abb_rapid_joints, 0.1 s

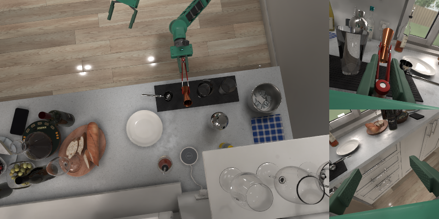R joints -7 -31 71 104 135 96 -20, 514 -240 1106, 89 -16 -42, -18 -98 0, 104. L joints -23 -13 74 48 -56 -54 -103, 681 127 1044, 94 34 0, 34 -94 0, 24. Torso joints 178. Base. Camera 1028 104 2282, -11 -3 -99, -22 98 0
T_ROB_R: MoveAbsJ [-6.6,-30.8,71.2,104.1,135.2,96.4,-19.6], vmax, fine, tool0;
T_ROB_R: g_MoveTo 104.0;
T_ROB_L: MoveAbsJ [-22.8,-12.6,73.8,47.9,-56.3,-53.9,-102.8], vmax, fine, tool0;
T_ROB_L: g_MoveTo 24.3;
Set_torso [177.7];
Set_base [0.0,0.0,0.0];

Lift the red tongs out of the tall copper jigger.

T_ROB_R: MoveAbsJ [-6.6,-30.7,71.2,104.0,135.3,96.5,-19.7], vmax, fine, tool0;
T_ROB_L: MoveAbsJ [-22.1,-10.6,72.5,46.6,-57.0,-52.7,-102.3], vmax, fine, tool0;
T_ROB_L: g_MoveTo 16.1;
